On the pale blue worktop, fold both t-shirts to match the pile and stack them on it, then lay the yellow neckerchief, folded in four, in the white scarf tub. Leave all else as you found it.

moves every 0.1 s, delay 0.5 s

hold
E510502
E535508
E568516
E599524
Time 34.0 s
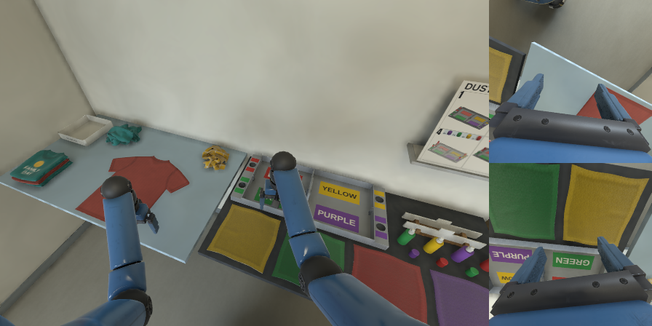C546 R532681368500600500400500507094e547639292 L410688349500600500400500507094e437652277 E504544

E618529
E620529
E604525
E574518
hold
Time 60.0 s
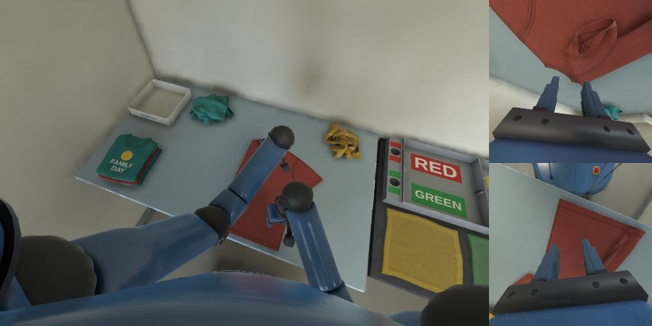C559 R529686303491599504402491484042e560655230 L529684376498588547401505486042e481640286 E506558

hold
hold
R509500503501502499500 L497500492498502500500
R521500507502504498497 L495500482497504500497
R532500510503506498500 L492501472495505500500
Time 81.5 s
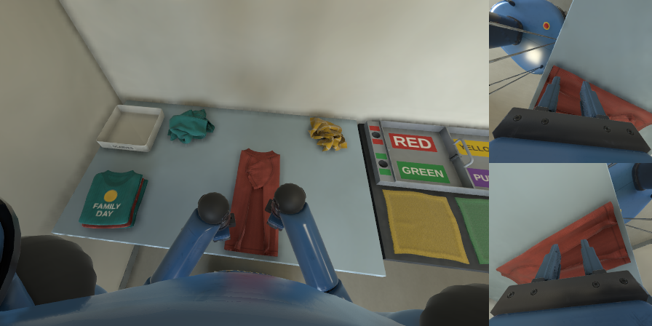C559 R529688302499600508459507409039e561654227 L486688295501600503487498599038e439653232 E506558

R499501488498494499500 L504501497499505500500
R499500494499497500500
L500500500500501500500
hold
hold
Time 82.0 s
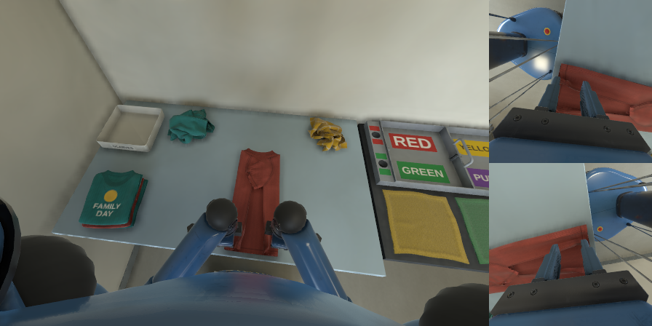C559 R529689288500600501485501401039e567653220 L490689290500600501508499600038e438653234 E506558

hold
hold
R500500501
hold
hold
hold
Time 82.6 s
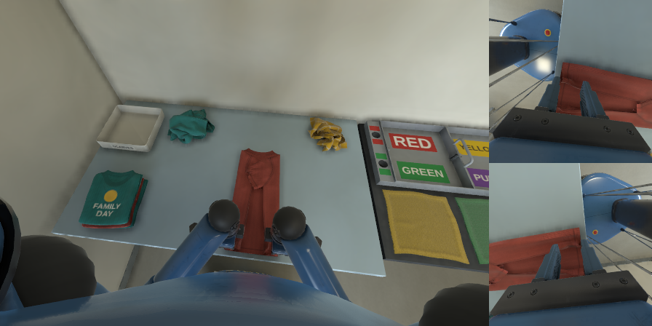C559 R529689285500600500489500401039e567653219 L491689290500600500511500599038e438653234 E506558

R499502500 L500502499
R499509500e500509501 L500508499e500509500
R500516500e500518501 L500516500e501518501
R501519500e500522500 L500520500e501522501
R500517500e500519500 L500517501e501519501
R500512500e500513501 L500511500e501513501
hold
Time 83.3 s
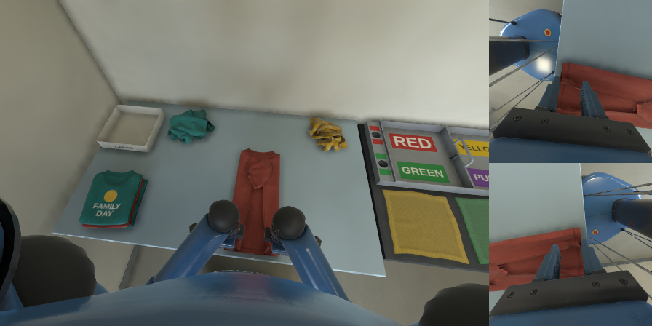C559 R528690286500600500489500401039e567653219 L491690290500600500511500599038e438653234 E506558

hold
hold
L500501500
hold
R500502500 L500502500
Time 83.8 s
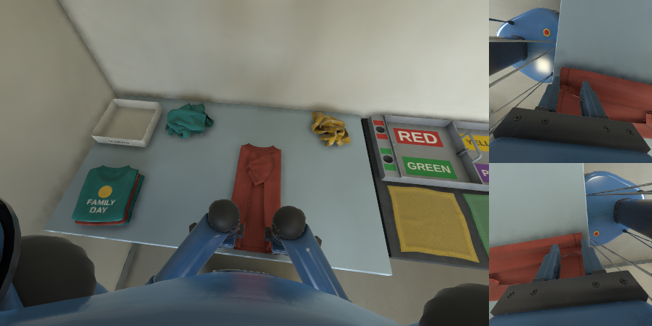C559 R529689286500600500489500401039e567653219 L491689290500600500511500599038e438653234 E506558

R499505499 L500505500
R499509499 L499509500
R499513500 L499513500
R498515500 L499515500
R498514499 L499514500
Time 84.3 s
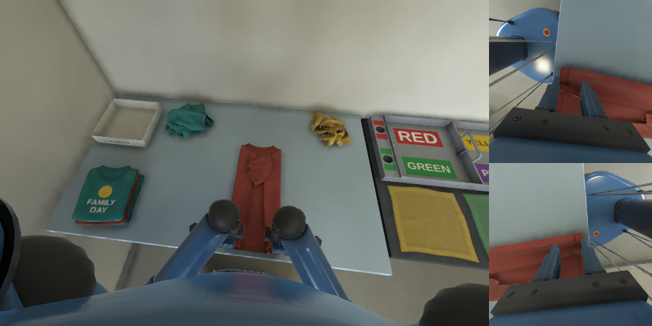C559 R528689286500600500489500401039e567653219 L491689290500600500511500599038e438653234 E506558

R499511499500500500497 L499512499500500500497
R499508500 L500508499500500500508
R499505500 L500505500
R500503500
L500503500
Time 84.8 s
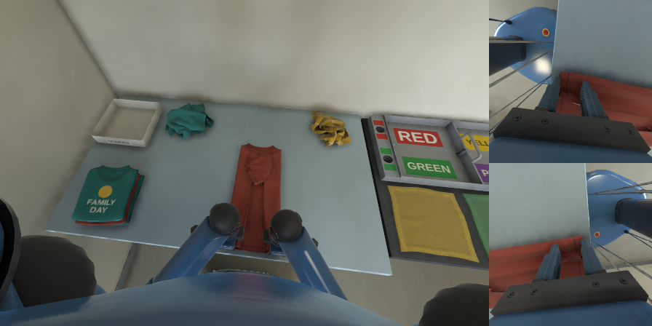C559 R528696285500600500489500401039e568653218 L490696290500600500511500599038e437653232 E506558

hold
hold
hold
hold
R500502502500500500491 L500503502500500500490
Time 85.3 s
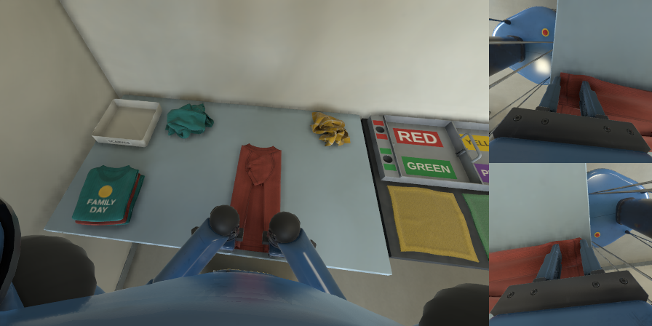C559 R527698286500600500489500401036e568652218 L490698290500600500511500599037e437653232 E506558

R500502504500500500490 L500503504
R501502505500500500490 L500503505
R501502505 L500503505
R501503504500500499490 L500503504500499501490
R501503504500500499490 L500503504500499501490
R501502503500500500490 L500503504500500500490
R501503503499500500491 L500503503500500500491
R500503503499500500493 L500503503500500500492
R500503503500500500495 L500503504500500500494
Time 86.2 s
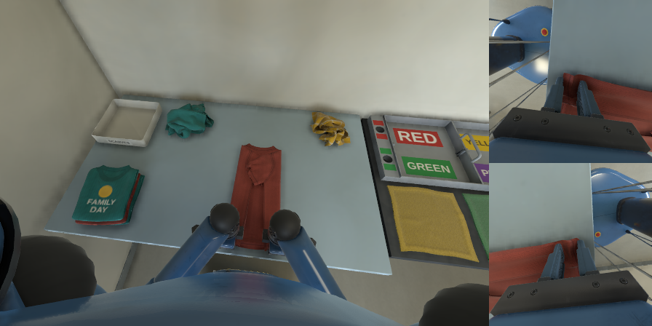C559 R528698287500600500489500401022e567653219 L491698292500600500511500599024e438653233 E506558

R501503503500500500495
R501503502
hold
hold
hold
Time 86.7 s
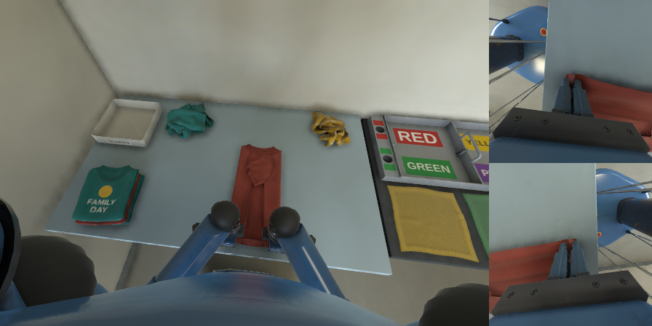C559 R528698289500600500489500401008e566653221 L491698293500600500511500599008e439653234 E506558

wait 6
R500502501 L500502501
R501495503503500499500 L501495503503500500500
R501485506506500499500 L501485506506500500500
R501475509509500499500 L501475509509500499500
R501468512512500499500 L501468512512500499500
R502466515513500499500 L501466516512500499500
R502467519512500498500 L502467519512500499500
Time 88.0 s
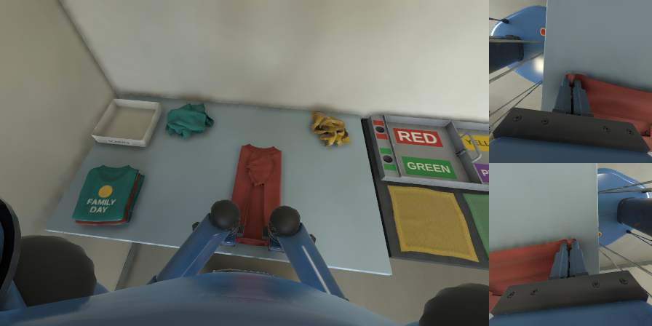C559 R528697289500600501489502401007e566653220 L491697294500600502511498599008e439653234 E506558

R503469524510500498500 L503469523511500499500
R503472527510500499500 L503472527510500499500
R503475529510500499500 L503475530510500499500
R503476531510500499500 L504477531510500499500
R504480534508500499500 L504480533508500499500
